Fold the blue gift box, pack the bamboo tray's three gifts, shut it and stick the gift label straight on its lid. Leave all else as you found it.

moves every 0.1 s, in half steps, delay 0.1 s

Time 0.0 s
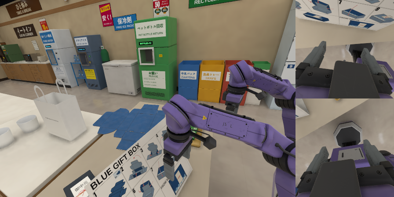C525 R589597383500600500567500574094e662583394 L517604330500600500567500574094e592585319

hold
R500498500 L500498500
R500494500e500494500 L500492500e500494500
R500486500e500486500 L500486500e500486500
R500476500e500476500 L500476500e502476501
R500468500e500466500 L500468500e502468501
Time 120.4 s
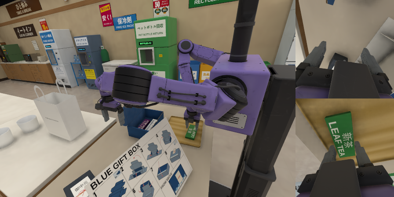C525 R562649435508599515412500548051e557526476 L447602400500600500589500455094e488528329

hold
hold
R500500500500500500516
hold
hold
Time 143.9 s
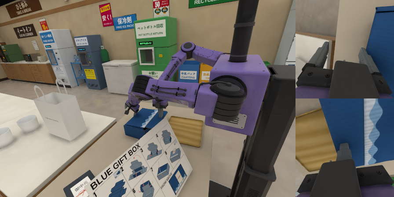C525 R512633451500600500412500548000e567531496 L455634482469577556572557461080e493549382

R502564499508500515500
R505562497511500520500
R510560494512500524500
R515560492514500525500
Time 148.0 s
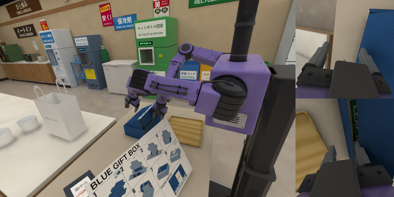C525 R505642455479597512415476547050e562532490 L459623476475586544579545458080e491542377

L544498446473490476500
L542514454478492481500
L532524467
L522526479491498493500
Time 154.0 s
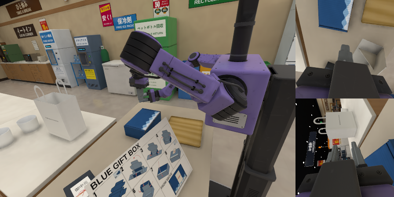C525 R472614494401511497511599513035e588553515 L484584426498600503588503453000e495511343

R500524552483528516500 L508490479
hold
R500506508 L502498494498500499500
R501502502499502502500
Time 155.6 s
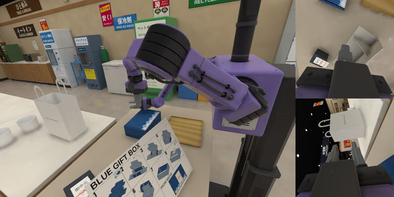C525 R453619478400500497500600500035e564562507 L482582398500600500596500471000e508510320

B496500576
R501500496 B495500579
B495500581
R501500498 L501498498 B495500582
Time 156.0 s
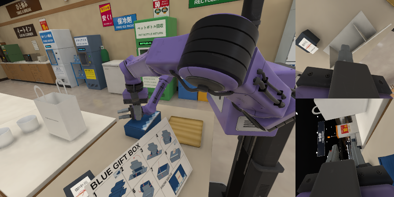C525 R438619441403500475500600500035e540562495 L484582370500600500600500493000e527510300

B496500581
B496500579
B496500575
B496500570
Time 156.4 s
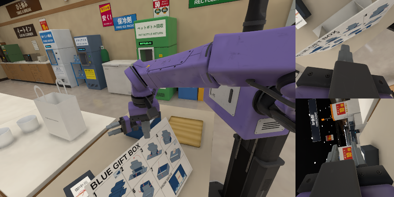C525 R432619399412500452500600500035e517562476 L494582342500600500599500517000e553510284

R501498502 L501500502 B496500564
B497500557
B497500549
R499500504 B498500540
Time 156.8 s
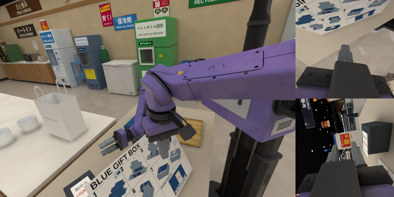C525 R435619366423500436500600500035e503562457 L506582321500600500593500536000e575510276

B498500531
L499500504 B499500521
B499500511
R499500504
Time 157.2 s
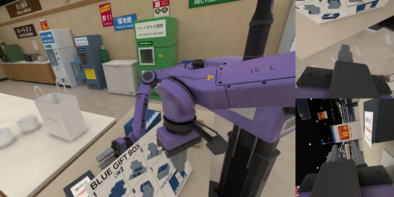C525 R438619349430500429500600500035e498562446 L514582311500600500590500545000e587510273

hold
hold
hold
hold
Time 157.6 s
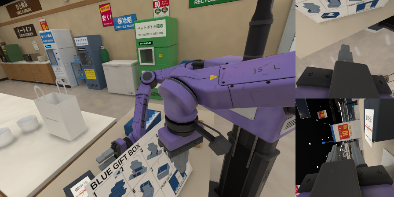C525 R438619349430500428500600500035e498562446 L514582311500600500589500545000e587510273

R511514489
R521530477
R529554464
R528568458
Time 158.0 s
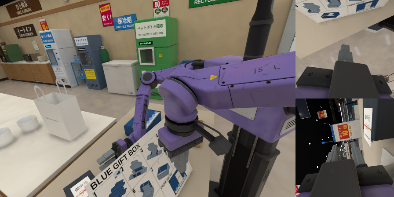C525 R440621347430500428500600500035e498563445 L514582311500600500589500545000e587510273

R520582458
R505586458
R484576454
R466558449
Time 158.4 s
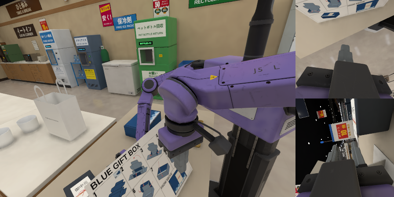C525 R443632341430500428500600500035e499572435 L514582311500600500589500545000e587510273

R460534451
R464516459
R474504474
R487500486
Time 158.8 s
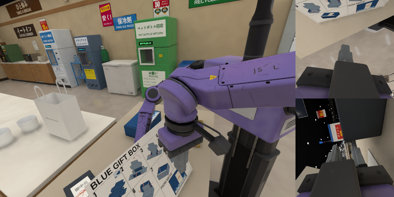C525 R437640333430500428500600500035e503579424 L514582311500600500589500545000e587510273

hold
R498500499
hold
hold
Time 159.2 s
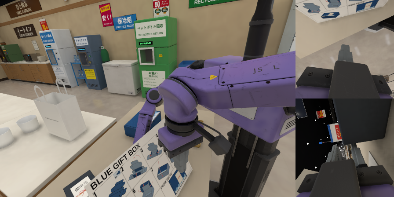C525 R436640331430500429500600500035e504580421 L514582311500600500589500545000e587510273

hold
hold
R500500500500500500465
hold
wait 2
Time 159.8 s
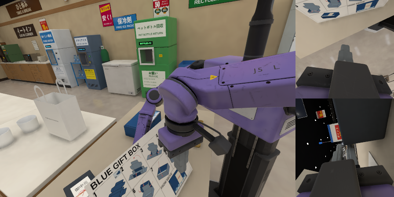C525 R435640331430500429500600500000e504580421 L514582311500600500589500545000e587510273

hold
hold
R500488500
R502470501
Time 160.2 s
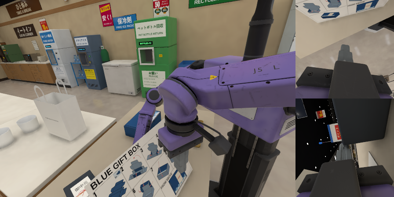C525 R435640331430500429500600500000e504580421 L514582311500600500589500545000e587510273

R500446500e479464530
R499420502e474448543
R491406510
R477404525
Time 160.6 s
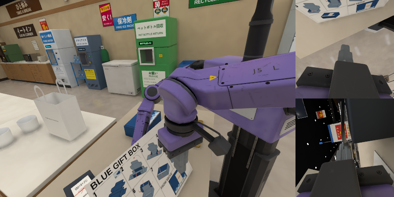C525 R435633331430500429500600500000e501575425 L514582311500600500589500545000e587510273

R463416537
R455434543
R460454539
R475472524
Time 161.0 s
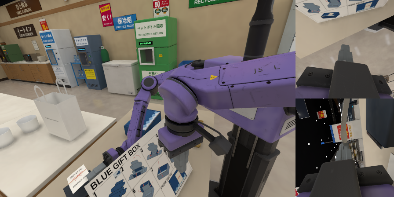C525 R431620336430500429500600500000e498566433 L514582311500600500589500545000e587510273

hold
hold
hold
hold
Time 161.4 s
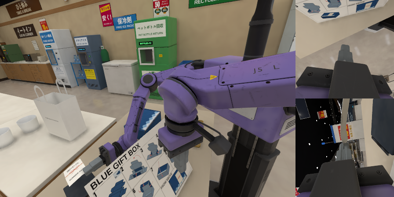C525 R428616339430500428500600500000e497563436 L514582311500600500589500545000e587510273

B500500498
B501500491
B501500480
R499502504 B502500469
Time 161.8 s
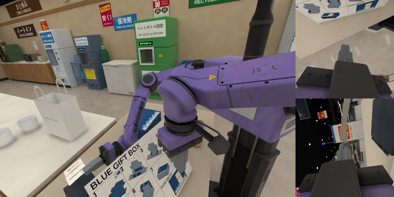C525 R427616340429500429500600500000e497563437 L514582312500600500590500544000e586510273

L497500503 B502500459
R498500506 B503500450
R499500504 L499500504 B503500442
B504500435
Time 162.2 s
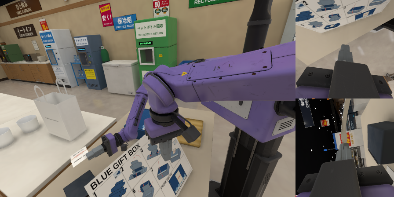C525 R422616362422500438500600500000e503563449 L504582323500600500594500534000e572510277

R499500502 B504500429
R501500502500502500500 B504500425
R501500504 L499500504 B505500421
B505500419
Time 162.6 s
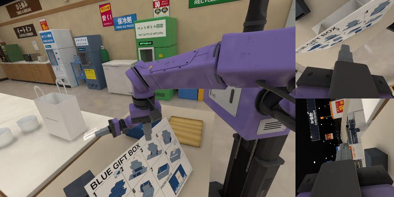C525 R419616401411500455500600500000e517563469 L492582346500600500599500514000e549510286

B505500418
B504500420
B505500422
L502498499 B505500426
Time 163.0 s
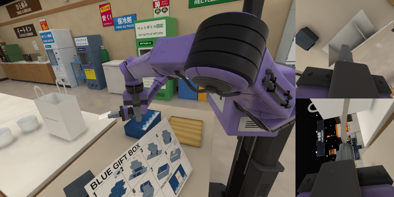C525 R426616446402500479500600500000e537563489 L483582375500600500599500489000e524510304

B504500431
R499500498 B503500438
B503500445
B503500454
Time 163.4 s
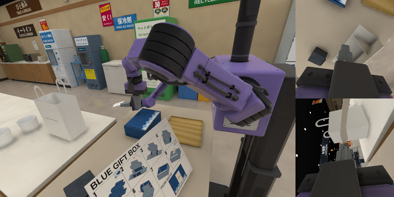C525 R440617482400500499500600500000e558563501 L482582401500600500595500469000e507510322

L501500496 B503500463
R499500498 L499500496 B502500474
R497500495 B501500484
L499500496
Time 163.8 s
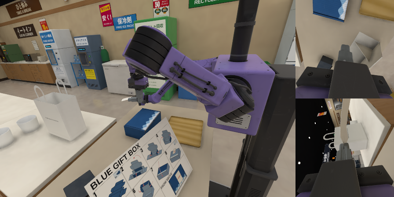C525 R452616501401500511500600500000e570563506 L484582415500600500591500458000e499510334

hold
R499498498
hold
R500500500500498500500
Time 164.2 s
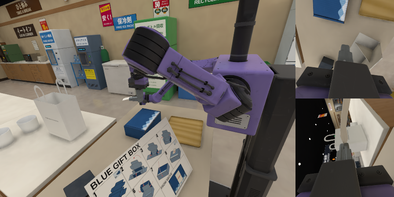C525 R453616502401500512500600500000e571563506 L484582416500600500590500457000e499510335

hold
hold
hold
R503500497500498500500 L499502504
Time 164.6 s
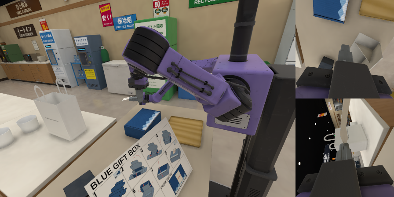C525 R452616502401500511500600500000e571563506 L484582416500600500590500457000e499510335

R516500488500486500500 L494510523
R534500474500472500500 L487522548500502500500
R557500458500454500500 L478534579
R578500445500440500500 L470544602500502500500
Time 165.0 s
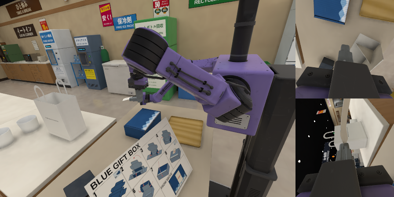C525 R454616500400500505500600500000e573562507 L483583419500600500590500457000e498510338

R593500434500428500500 L465552617500504500500
R601502428500422500500 L463556625
R606504426501420498500 L462558629502504501500e497570630
R608504426501420498500 L462560629501504502500e507580631
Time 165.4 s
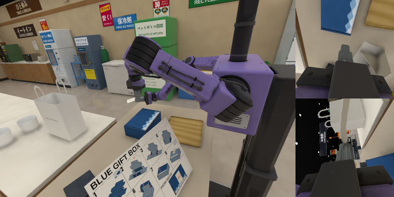C525 R467616491404499471499600500000e579557512 L478591436501600499590499456000e496516357

R612504427501420498500 L468568624e517590625
R612506427499420498500 L477578614503504503500
R606522424499422498500 L492594595505502504500
R594540422499428498500 L504606574507502504500
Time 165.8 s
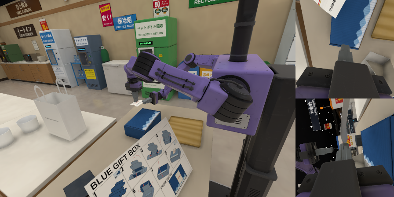C525 R484616479424500435500600501000e580552513 L472601455500600499589499454000e498529378

R572552429500444500500e446526462 L511600551
R548554441500462500500e445530460 L513584535505500504500
R523538461500478500500 L509554521
R512522478
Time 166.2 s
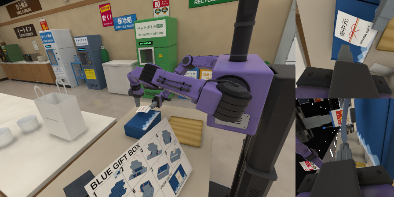C525 R497623468450500414500600500000e573555508 L473616465499600502588501453000e501541388

R504508493
hold
hold
hold
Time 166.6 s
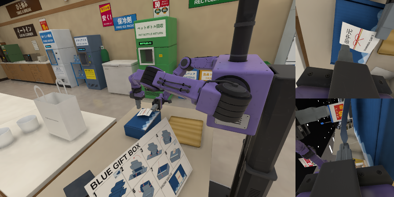C525 R498626465454500411500600500000e570557506 L474620467498600502588503453000e502543389

R499506498 L503512505502500501500
R499512496500502500500 L506524510503500503500
R497516495499502498500 L507534512
R497518497496502493500 L507536512
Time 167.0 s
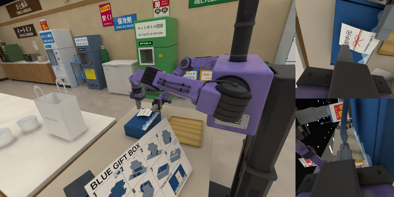C525 R498627465454500411500600500000e570557506 L474621467498600503588503453000e502544389

R494516498492500485500 L506534510504500501500
R496516501489500480500 L504530507
R496510501486500475500 L503524505
R496506501486500475500 L501520502
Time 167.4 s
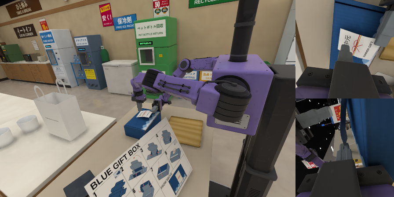C525 R497630465453500412507600496000e569560504 L475627469497600505588505453000e503547391

R498502501491500481500
hold
hold
hold
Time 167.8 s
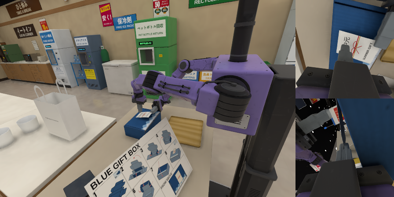C525 R497630465453500412518598491000e567560503 L475629470497600505588505453000e504548391

hold
L500516500
L500530500
L501540498
L501538498
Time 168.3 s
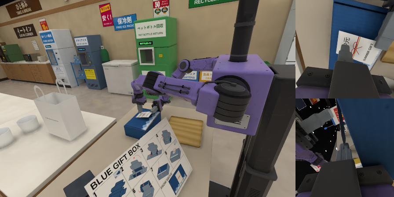C525 R497630465453500412518598490000e567560503 L476631470497600505588505453000e504550392

L501530498
L500524500
L500518500
L500512500
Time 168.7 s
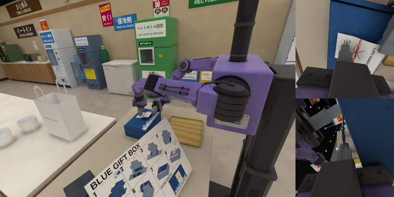C525 R497630465453500412518598490000e567560503 L476637469497600505588505453000e505553393

hold
hold
R501500498500500500513
hold
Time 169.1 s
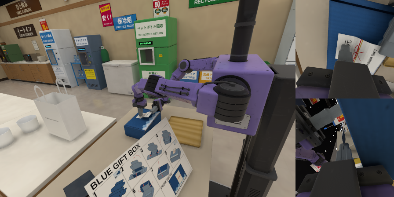C525 R497630465453500412518598491000e567560503 L476637469497600505588505453000e505553393

hold
hold
hold
hold
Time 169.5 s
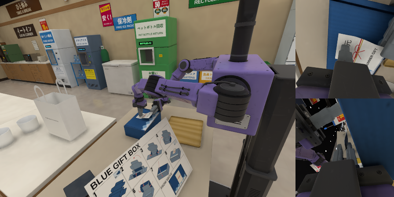C525 R497630465453500412518598491013e567560503 L476638469497600505588505454000e505554393

R499502504
R509500519
R518498540500502500500
R520492562501510502500e518484517
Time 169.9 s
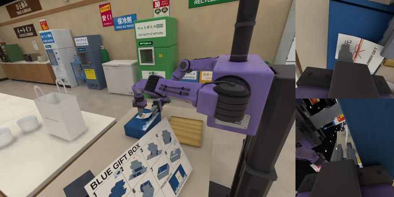C525 R497630465453500412518598491013e568560503 L476638469497600505588505454000e505554393

R515484575505522505500e526472526
R506476576508532508500
R499474572509540511500 L500504500
R493472569511542511500 L502490501
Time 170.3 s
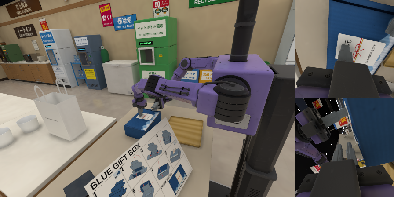C525 R500628476445501417515598491013e571556507 L476638469497600505588505454000e505554393

R490470568511544511500 L507476498
R490468568511544511500 L527472487e478458473
R492466566511544513500 L546480475
R494470559511540511500 L549502472
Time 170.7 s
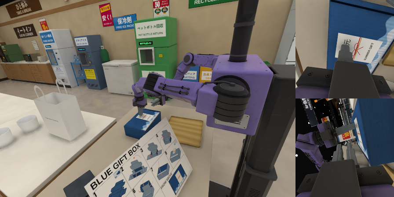C525 R498624487427501432507600495013e579550512 L477635469497600505588505453000e504551392

R494474550510534509500 L537520479
R495484534507524506500 L522528489
L507526496
L503518497
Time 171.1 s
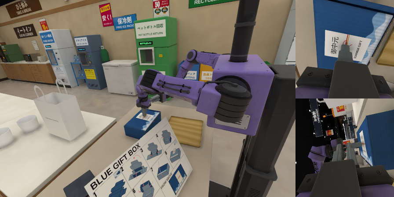C525 R498619495415500448501600500013e585546515 L483637466497600505588506454000e501546388

L501506498
L503490497
L508474494
L530470483
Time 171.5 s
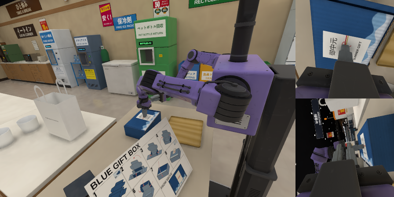C525 R497619496413500450500600500013e586546516 L484638465497600505588505453000e501547388

L549480474
L553502473e492470483
L539520480
L520528489
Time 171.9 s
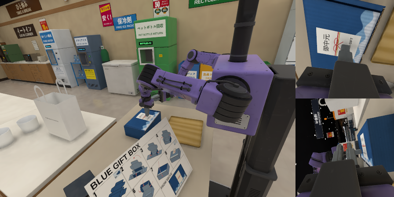C525 R497619496413500450500600500013e586546516 L489635462497600505588506453000e500540386

L510528494
hold
L502508499
hold
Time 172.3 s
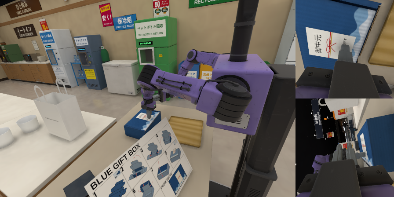C525 R497619496413500450500600500013e586546516 L492638461497600505588505454000e500541386

L502504499
L502482499
L502460499
L500458500
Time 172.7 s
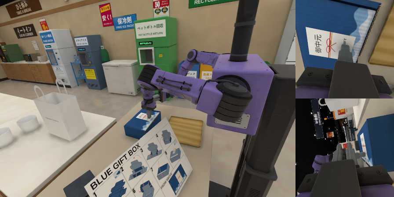C525 R497619496413500450500600500013e586546516 L492638461497600505588505453000e500541386

L500470500
hold
hold
hold
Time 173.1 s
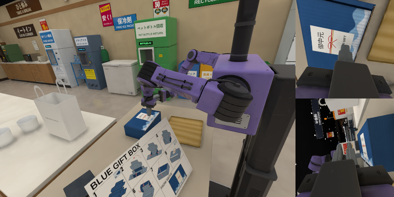C525 R497619496413500450500600500013e586546516 L492633461497600505588505453000e500537385

hold
R511492511500500500540 L500466500500500500540
R522484525500500500540e528492512 L501434498500500500540
R533474538500500500540e536484514 L498400491500500500540
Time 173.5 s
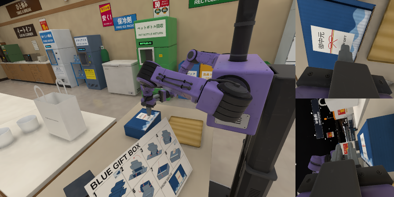C525 R497619497413500450500600500033e586546516 L492632461497600505588505453003e500537384

R542470545500500500540 L495388480500500500540
R545468548500500500524 L490384462500500500540e491432442
R543468547 L482388445500500500522e489434428
R538470544 L477396433
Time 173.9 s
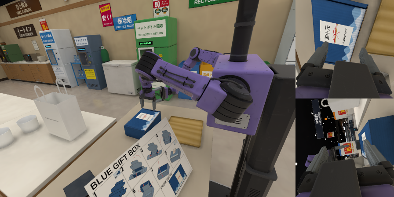C525 R503615503413500450500600500094e592542518 L491615458497600506588506454083e500527379

R534474536 L476406431
R529478531 L478422438
R522482525 L483440450
R516490517 L488462468
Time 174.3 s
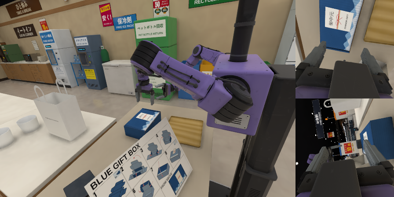C525 R509610510413500450500600500094e597539519 L487600448497600506588506454094e498517366

L495482482
hold
hold
hold
